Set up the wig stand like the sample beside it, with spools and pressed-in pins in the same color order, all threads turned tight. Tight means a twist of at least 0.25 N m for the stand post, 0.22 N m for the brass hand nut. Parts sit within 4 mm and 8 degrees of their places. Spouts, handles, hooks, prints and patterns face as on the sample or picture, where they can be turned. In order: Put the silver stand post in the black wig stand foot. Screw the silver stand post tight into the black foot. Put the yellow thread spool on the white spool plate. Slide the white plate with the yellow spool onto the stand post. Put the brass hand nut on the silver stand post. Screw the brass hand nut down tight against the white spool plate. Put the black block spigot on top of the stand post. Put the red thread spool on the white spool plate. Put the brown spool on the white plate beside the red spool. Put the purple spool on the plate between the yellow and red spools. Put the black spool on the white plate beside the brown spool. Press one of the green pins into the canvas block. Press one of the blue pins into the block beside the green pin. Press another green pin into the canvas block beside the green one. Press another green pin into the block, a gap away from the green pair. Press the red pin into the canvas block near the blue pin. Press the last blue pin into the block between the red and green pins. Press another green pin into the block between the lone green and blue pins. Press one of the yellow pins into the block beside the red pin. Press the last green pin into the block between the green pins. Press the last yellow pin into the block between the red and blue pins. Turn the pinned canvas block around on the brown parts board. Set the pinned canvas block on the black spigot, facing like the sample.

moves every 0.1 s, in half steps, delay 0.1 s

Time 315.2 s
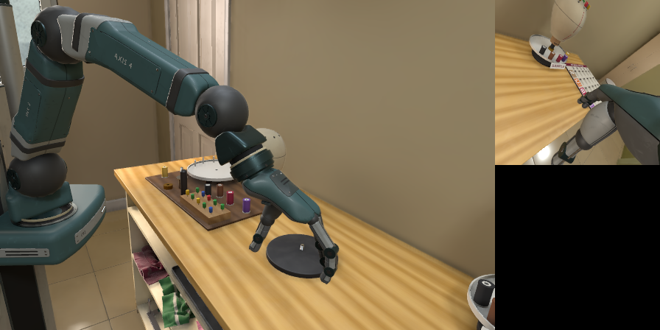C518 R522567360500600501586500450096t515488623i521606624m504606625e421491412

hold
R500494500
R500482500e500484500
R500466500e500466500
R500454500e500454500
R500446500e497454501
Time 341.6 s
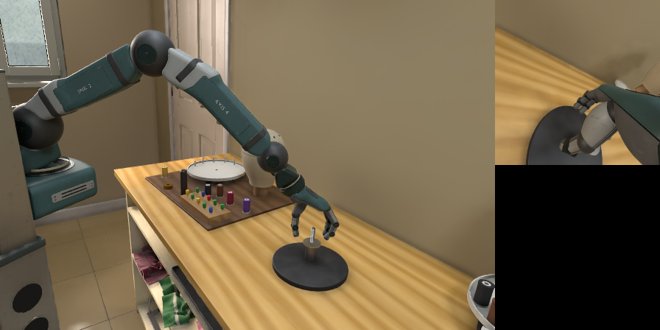C518 R549605446500600500600500496063t514508624i524586625m506586625e452497445

R531500520
R536500505
R535500490500502500500
R527500475500504500500
R516500467500506500500
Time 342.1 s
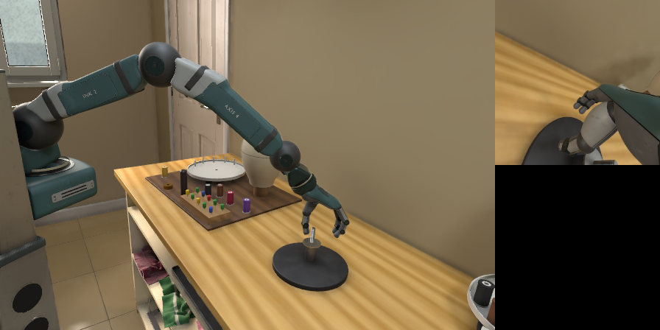C518 R557605447500600500600500497063t515507624i524586625m506586625e455503447

R503500463500506500500
R488500463500506500500
R475500471
R468500482500504500500
R466500496500502500500
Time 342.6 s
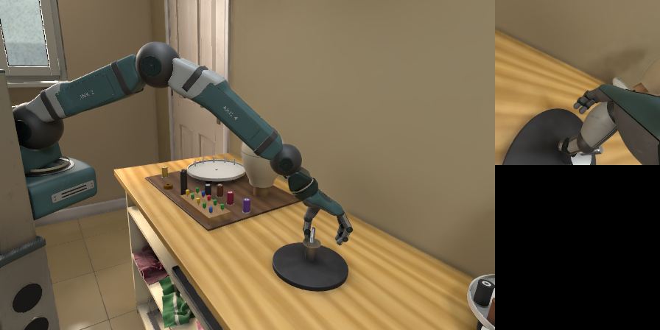C518 R555606439500600500600500493063t515507624i524586625m506586625e455503443

R466500508500498500500
R472500523500496500500
R482500530500494500500
R493500523
hold
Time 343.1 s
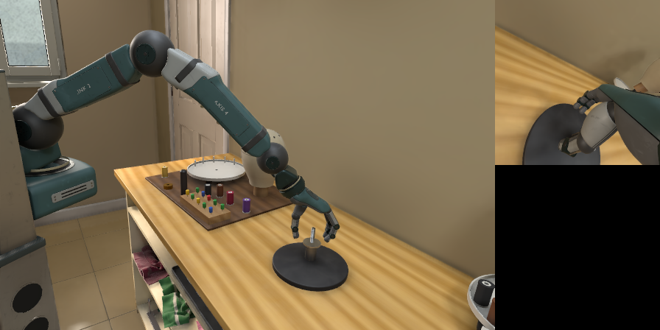C518 R549605443500600500600500495063t515507624i524586625m506586625e452497444

R499500502
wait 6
R500502500
hold
hold
hold
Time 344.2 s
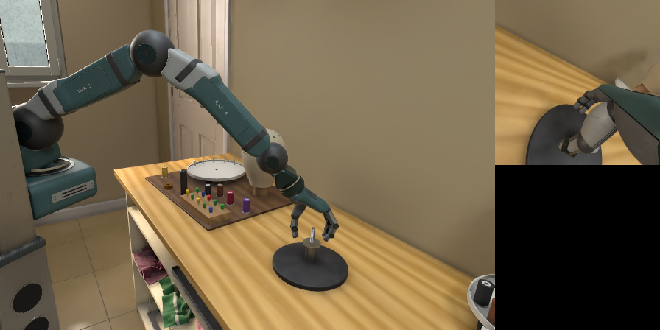C518 R549606444500600500600500495063t515507624i524586625m506586625e452497445

R506500514500498500500
R513500527500496500500
R523500528500496500500
R530500520500496500500
R534500504
R534500492500502500500
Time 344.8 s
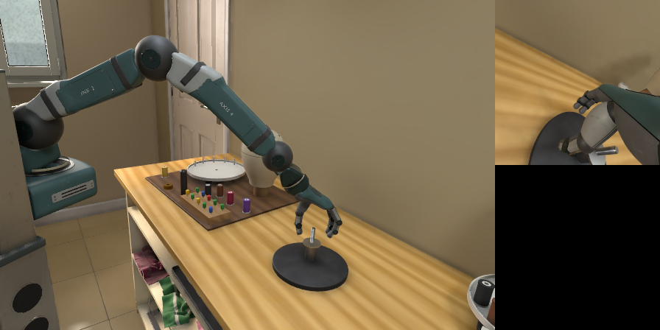C518 R553606448500600500600500498063t515507624i524586625m506586625e453501447

R528500477
R518500470501506498500
R503500463501506498500
R490500464500506500500
R478498470500504500500
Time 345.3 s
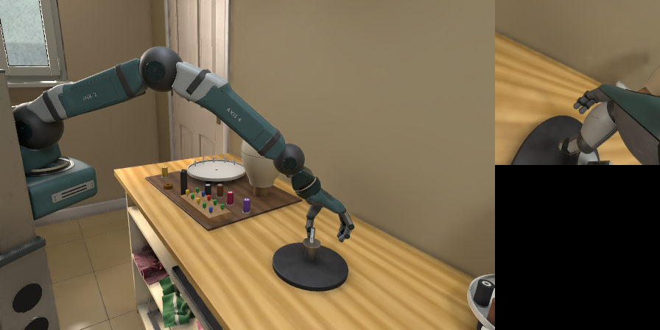C518 R559606443500600500600500495063t515507624i524586625m506586625e456505445

R470500480
R464500493
R465500506
R473500521500498500500
R482500530500496500500
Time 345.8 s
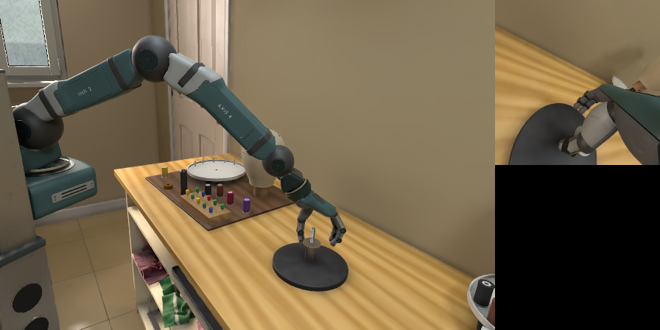C518 R551606439500600500600500493063t515507624i524586625m506586625e453499443

R495500536500494500500
R505500537499494502500
R520500531499494502500
R529500522500496500500
R535502509
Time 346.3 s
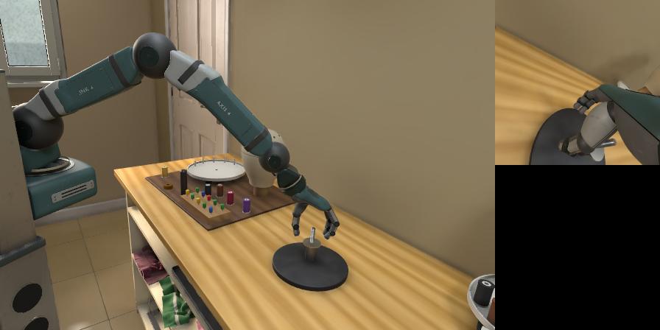C518 R551606447500600500600500497063t515507624i524586625m506586625e453499446

R535502496
R529500482500504500500
R520498470500506500500
R507500464500506500500
R495500463501506498500
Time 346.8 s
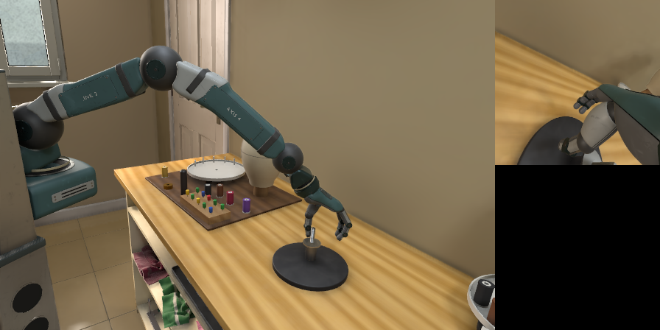C518 R558606445500600500600500496063t515507624i524586625m506586625e456505445

R481500467
R472500477500504500500
R466500489
R466500502500500500500
R469500518500496500500
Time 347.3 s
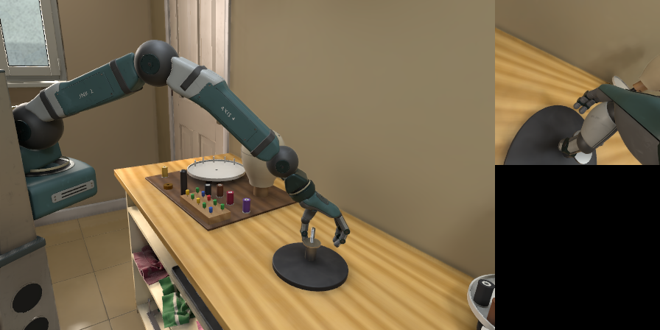C518 R554606439500600500600500492063t515507624i524586625m506586625e454502443

R478500529500494500500
R491500537500494500500
R498500539500494500500
R491498535500494500500
R480498525499494502500
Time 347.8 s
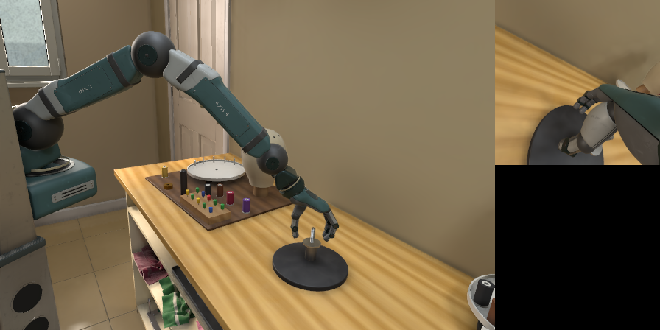C518 R549606446501600500600499496063t515507624i524586625m506586625e452498446

R478498510492486500500
R484500497484478497500
R488500490478472497500
R491500489476470497500
R490500486476472497500
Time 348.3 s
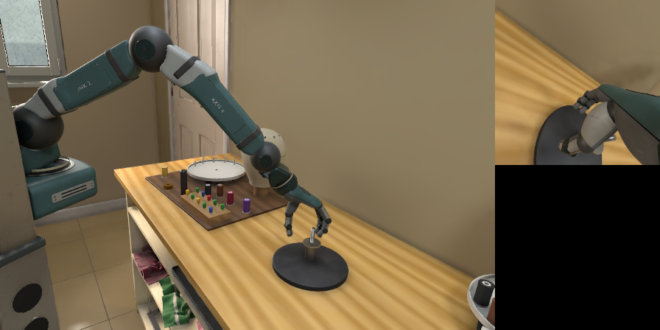C518 R545606447502599490599499511063t515507624i524586625m506586625e450495447

R491500489478474497500
R494500492485484500500
hold
hold
R500500500500500500500
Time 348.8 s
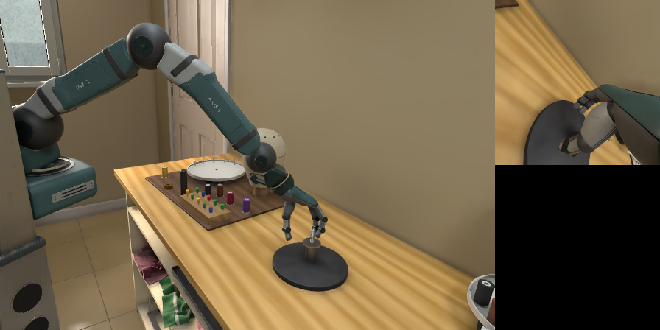C518 R544606444507597476596500529063t515507624i524586625m506586625e449494447

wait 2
R504500495504506499500
R508498488506512500500
R510498482510516501500
R510498480510516501500
R513498479510518501500
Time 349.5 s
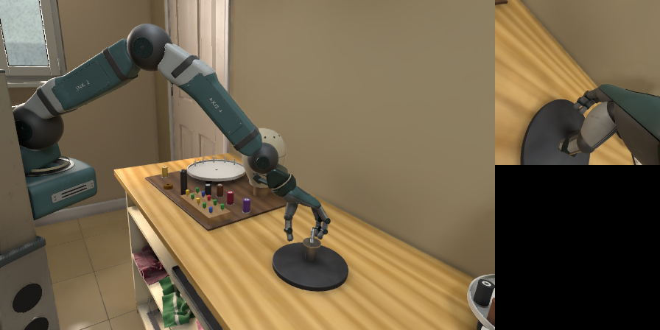C518 R545606443505598480597499522063t515507624i524586625m506586625e450494446

R513496477512518502500
R511498478512518502500
R513496479510518501500
R511498478510518501500
R513498477510518501500
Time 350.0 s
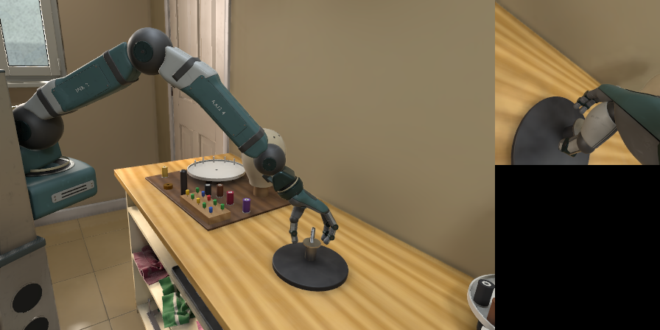C518 R548605438501599489600499506063t515507624i524586625m506586625e451496443

R511498478510518501500
R512498481511518499500
R509498484509514499500
R507498485506510500500
hold
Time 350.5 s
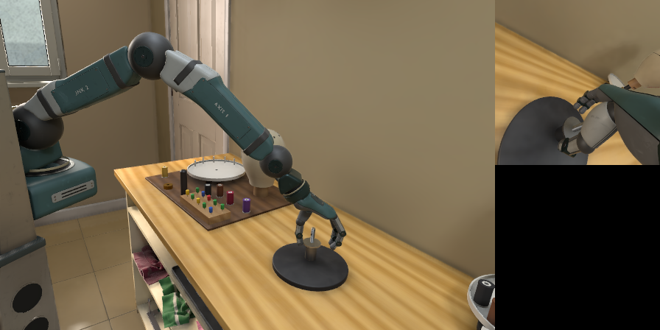C518 R551605433500600499600500491065t516506624i524586625m506586625e452499440

Rt499503500
R502500501500500500500t499504500
Rt498505500
hold
Rt498506500
R502498501
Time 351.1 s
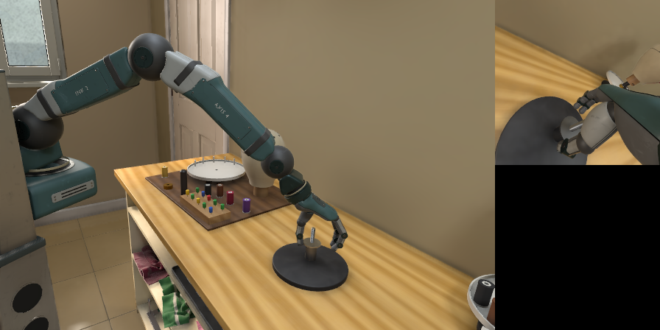C518 R551605432500600500599500488066t516505624i524586625m506586625e452499440

Rt498507500
hold
Rt498508500
hold
R506498506t498508500
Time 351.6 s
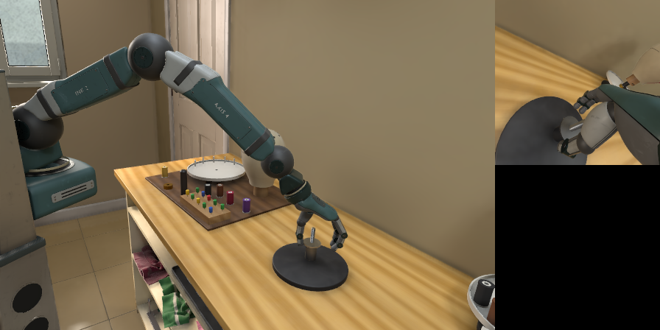C518 R551605432500600500599500488065t515505624i524586625m506586625e452499440

R517500520500496500500t499509500
R529500528500494500500t499509501
R537500524t502509501
R541498510t501511501
R541500496t500512500
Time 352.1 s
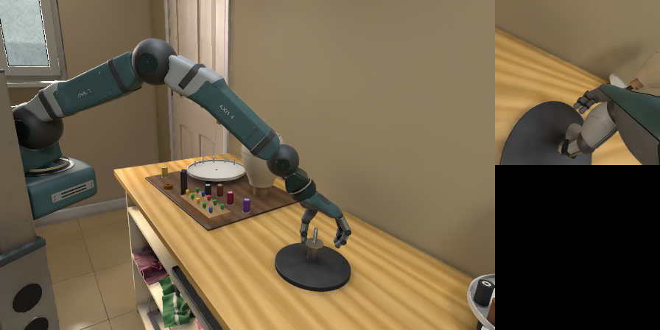C518 R555605436499600500600501491067t515504625i524586625m506586625e454502441

R534500483499500497500t497512500
R524500470499502497500t494509499
R509502463500504500500t492505499
R495502461500504500500t490499499
R481502467500504500500t489494500
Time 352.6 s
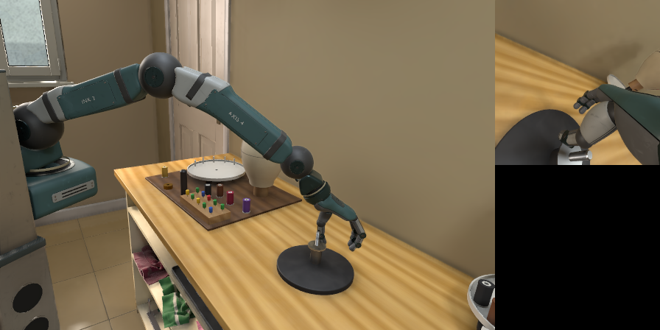C518 R562605431500600500599500488051t521519624i524586625m506586625e457509440

R467502477t489489500
R459502490500500500500t490485500
R458502506t492482500
R462502520500496500500t494480500
R473502533499494502500t497479499
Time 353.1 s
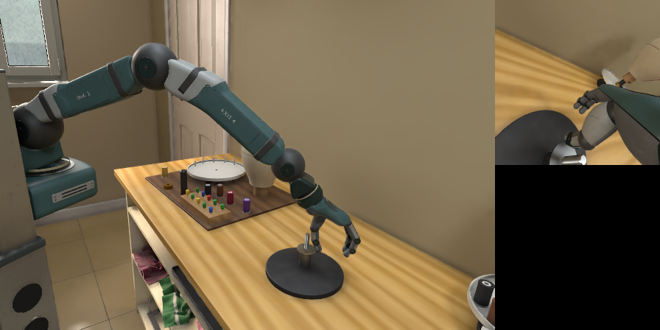C518 R556605426501600500599499485051t511520624i524586625m506586625e454503437

R482504532499494502500t500480499
Rt501482499
Rt501486499
R497500501t501492499
Rt501496499
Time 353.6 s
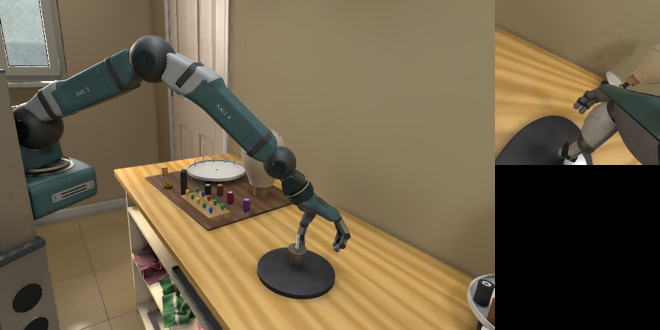C518 R552605432500600500599500488070t513501624i524586625m506586625e453500440

Rt500499499
Rt500502500
Rt500504500
Rt501506501
Rt501507501
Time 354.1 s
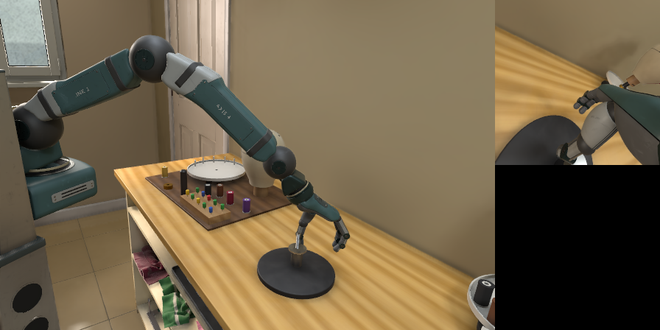C518 R552605432500600500599500489070t514501623i524586625m506586625e453500440

Rt501506501
R499500497
R499498489500502500500
R503498478500504500500
R509500465500506500500
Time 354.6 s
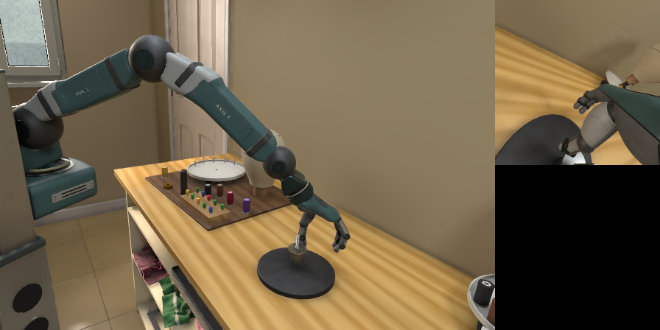C518 R552605430500600500599500488064t515507624i524586625m506586625e453500439

R508502454500508500500
R498502447500508500500
R480502450500508500500t495497500
R464502462500506500500t495496499
R452502481t495494499
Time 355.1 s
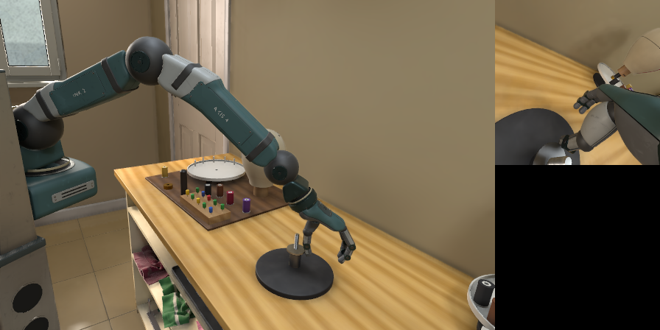C518 R551605419500600500598500481059t516512625i524586625m506586625e452501435

R447502502
R453502523500498500500t500492500
R469502541500494500500t503493500
R483500543500494500500t506494501
R494500527500496500500t508498501
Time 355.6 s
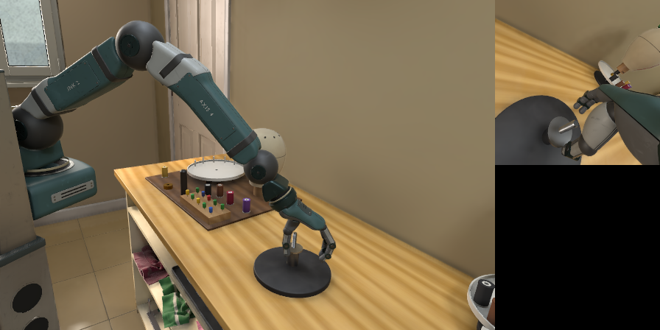C518 R541605423500600500598500483067t508504623i524586625m506586625e448494435

R498500508t508501501
Rt507503501
Rt506505501
Rt506506501
Rt505507501
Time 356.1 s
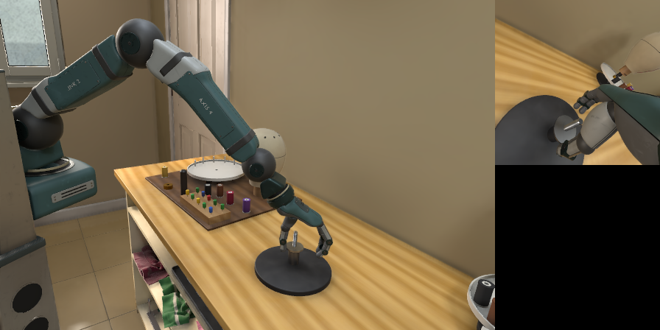C518 R540605425500600500599500484069t515502624i524586625m506586625e448493437

Rt504508500
Rt504509500
Rt504510500
Rt503510500
hold
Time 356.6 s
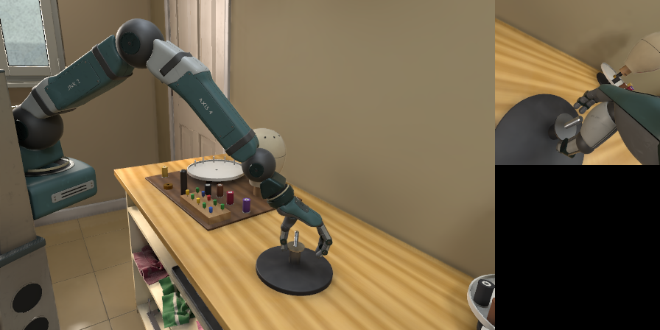C518 R540605425500600500599500484065t517506624i524586625m506586625e448493437

Rt501508500
R501500503
R500500519500498500500t501508500
R501500538500494500500t501508500
R513500546500492500500
R529500542500492500500
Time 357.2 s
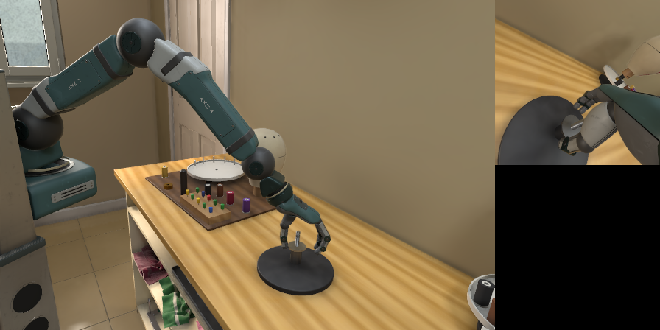C518 R540605430500600500599500486061t516510624i524586625m506586625e448492438

R542500526t501504500
R550500509t499503500
R547500489
R542500473500502500500t497500500
R526500458501506498500t497499500
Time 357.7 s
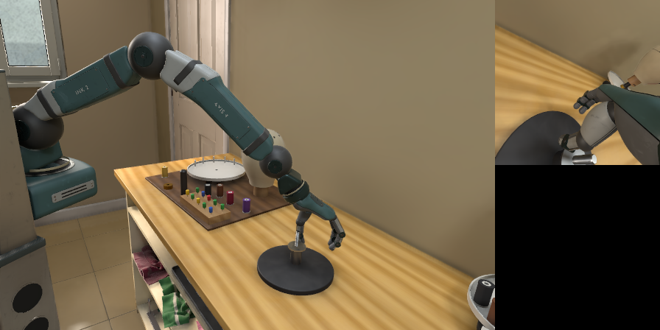C518 R551605433499600500599501489058t518513624i524586625m506586625e452499440

R511502451501508498500t497497500
R490500451500508500500t496496500
R474500454500508500500t496495500
R459500469t497493500
R451500483498504499500t498493500
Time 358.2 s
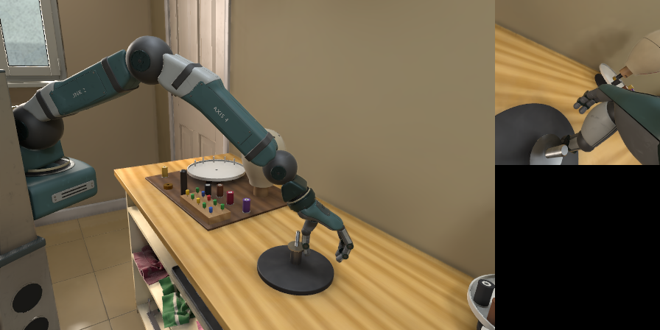C518 R550606421500600500598500482059t514512624i524586625m506586625e452501435

R453500504500500500500t500494500
R456500520500498500500t502498500
R468500536500494500500t502501500
R480500544500492500500
R492500533
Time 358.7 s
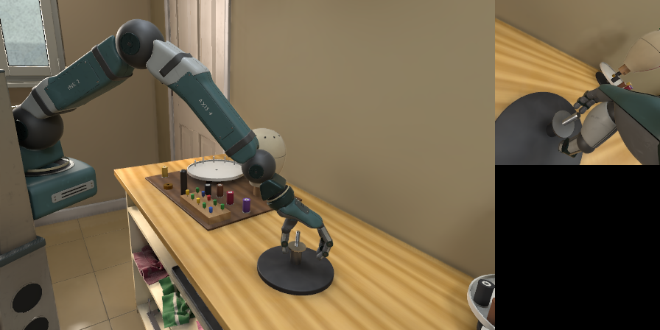C518 R540605425501600500599499484064t514507624i524586625m506586625e448493436

hold
hold
hold
hold
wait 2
R512500521500496500500
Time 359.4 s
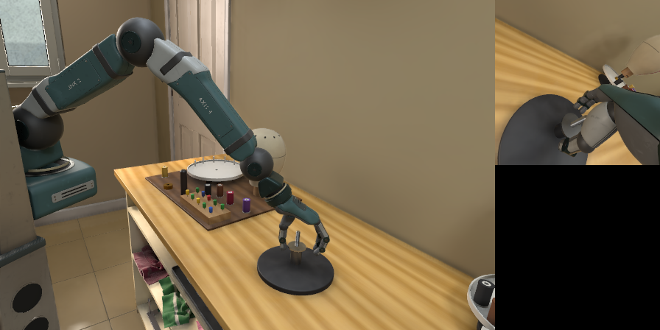C518 R539606428500600500599500485063t514507624i524586625m506586625e447492438

R526498537500492500500
R539500537
R547500523500496500500t501502500
R550500501
R547500483500502500500t500504500
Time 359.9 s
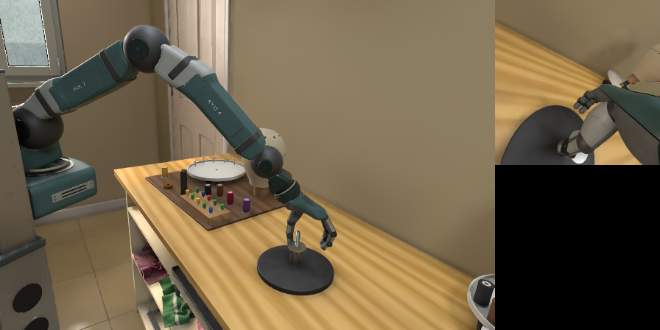C518 R546606434500600500599500489066t516504624i524586625m506586625e450496441

R534500464500506500500t498505500
R519500452500506500500t496504500
R499500449500508500500t495502500
R481502452501508498500t494499499
R463502463501506498500t496497499
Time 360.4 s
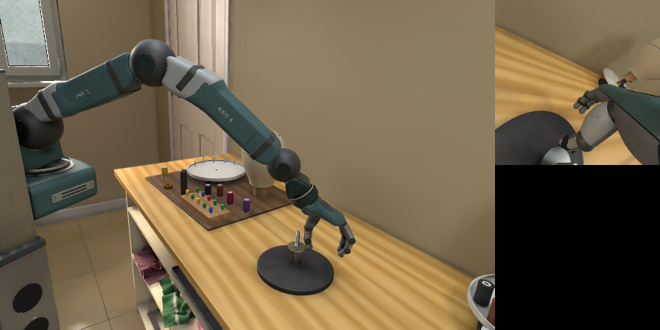C518 R554605426500600500599500485059t517512625i524586625m506586625e453502437

R453502477500504500500t497494500
R450500499t499493500
R452500519500498500500t501493500
R466500536500494500500t502495500
R478500543500492500500
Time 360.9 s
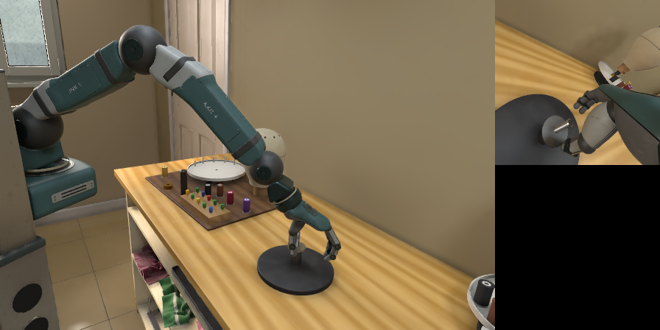C518 R543606422500600500598500482062t511508624i524586625m506586625e449495436

R491500531t503498500
Rt503501500
Rt502502500
Rt501503500
hold
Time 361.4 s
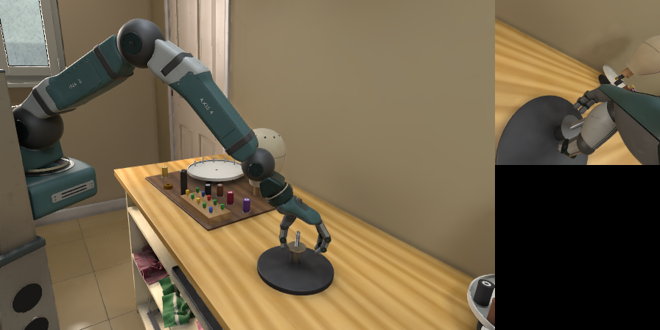C518 R540606428500600500599500485065t515506624i524586625m506586625e448493438

hold
hold
R511500518500496500500t500501501
R522498536500494500500t500502501
R535498536500494500500
R546500520500496500500
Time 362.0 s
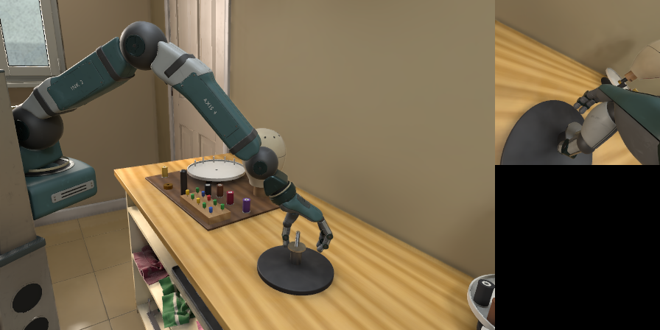C518 R543606433500600500599500488066t514505624i524586625m506586625e449494440

R548500500t501505500
R545500483500502500500t499506500
R534500464500504500500
R519500453500506500500t495503500
R499500449501508498500
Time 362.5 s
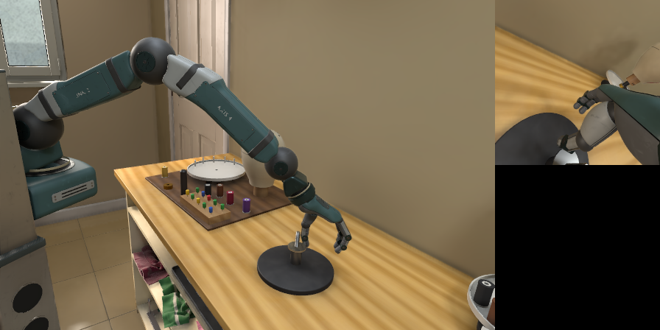C518 R554606430499600500599501487060t519511625i524586625m506586625e453501439

R479502452501508498500t495499499
R463502463500506500500t496497499
R454502480500504500500t497495499
R452500500t499492500
R455500517500498500500t501492500
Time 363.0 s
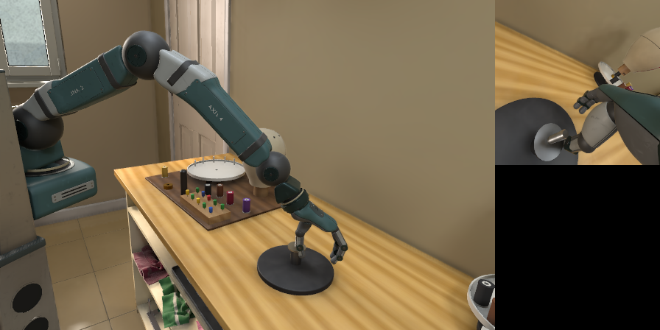C518 R547606421500600500598500481059t512512624i524586625m506586625e451498435

R467500534499494502500t503493500
R482500545499492502500
R502500549500492500500t505497501
R517500547500492500500t504500501
R533500535500494500500t504502501
